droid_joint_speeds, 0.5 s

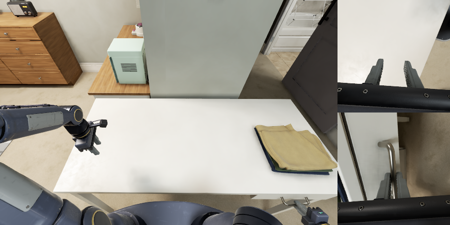R joints -55 -78 -125 83 3 30 -29, 206 -619 724, 78 -1 -62, -62 0 -78, 11. L joints 30 19 15 114 -27 46 -78, 384 318 961, 1 -8 -100, -99 -16 0, 40. Torso joints 566. Base. Head 0 49. Camera 48 0 1577, 66 0 -75, 0 -100 0

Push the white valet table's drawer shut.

[0.00, 0.00, 0.00, 0.01, 0.00, 0.00, 0.00, 0.77, 0.00, 0.00, 0.00, 0.00, 0.00, 0.00, 0.00, 0.64, 0.000, 0.000, 0.000, 0.000, 0.00, 0.00]
